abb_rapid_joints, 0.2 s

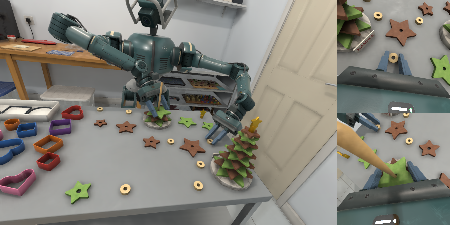R joints 112 26 -116 125 -132 44 79, 434 29 863, 51 49 -70, 69 -72 0, 73. L joints 89 57 -101 84 -52 47 -58, 570 230 816, 30 -65 -70, -91 -41 -1, 26. Torso joints 255. Base. Camera 1021 -86 1205, -84 22 -50, 17 98 15
T_ROB_R: MoveAbsJ [111.9,26.1,-116.1,124.6,-131.5,44.2,78.7], vmax, fine, tool0;
T_ROB_R: g_MoveTo 73.0;
T_ROB_L: MoveAbsJ [88.9,56.9,-100.8,83.5,-51.5,46.5,-57.8], vmax, fine, tool0;
T_ROB_L: g_MoveTo 26.3;
Set_torso [255.5];
Set_base [0.0,0.0,0.0];

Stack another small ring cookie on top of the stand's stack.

T_ROB_R: MoveAbsJ [113.3,27.8,-115.8,126.7,-130.5,44.7,78.4], vmax, fine, tool0;
T_ROB_L: MoveAbsJ [90.5,57.4,-100.7,84.5,-52.1,47.5,-56.1], vmax, fine, tool0;
T_ROB_L: g_MoveTo 23.5;
